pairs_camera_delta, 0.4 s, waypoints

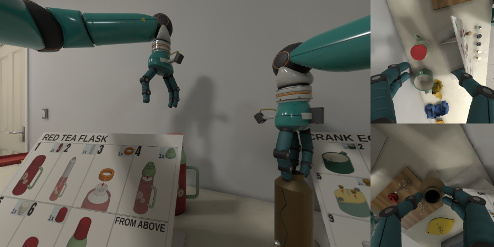R 232 102 271, 0 100 0, 86 0 52, 38, tips 0 -27 146, 12 28 146, -12 27 146. L -77 -73 401, 0 100 0, -60 0 -80, 92, tips 0 55 145, 12 -54 146, -12 -54 146. Base. Head 41 0. Camera 291, 0 -100 0

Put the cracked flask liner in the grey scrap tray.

R: position x=+0 y=+0 z=+0 grip=-23 thumb thumb_x=+0 thumb_y=+21 thumb_z=-8 index index_x=+0 index_y=-15 index_z=-4 middle middle_x=+0 middle_y=-15 middle_z=-5 | L: position x=+0 y=+0 z=+0 grip=+1 thumb thumb_x=+0 thumb_y=+0 thumb_z=+0 index index_x=+0 index_y=+0 index_z=+0 middle middle_x=+0 middle_y=+0 middle_z=+0 | base forward=+0 left=+0 turn_left=+0.0 | head pan=+0.0 tilt=-0.1
